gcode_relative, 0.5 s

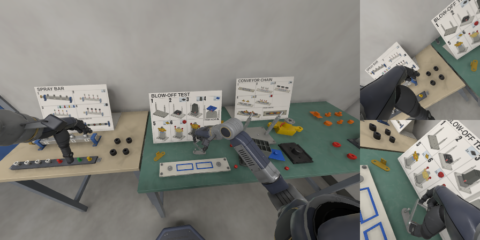R 492 -156 71, -2 3 -100, 85 53 0, 36, tips 15 11 124, 15 80 125, 6 45 63, -10 42 57, -22 41 51. L 394 298 278, 0 0 -100, -100 0 0, 96, tips 15 12 123, 21 -106 124, 4 -106 125, -13 -107 122, -28 -104 102. Base. Camera 116 -8 607, 73 -8 -67, -11 -99 0

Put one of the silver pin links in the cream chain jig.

T1 G91 G1 X3.1 Y37.4 Z-0.6 A-12.1 B-7.6 C16.3 S21.1
T1 M100 (ring) 0.1 1.2 -1.0
T1 M100 (little) -0.6 1.3 -1.2
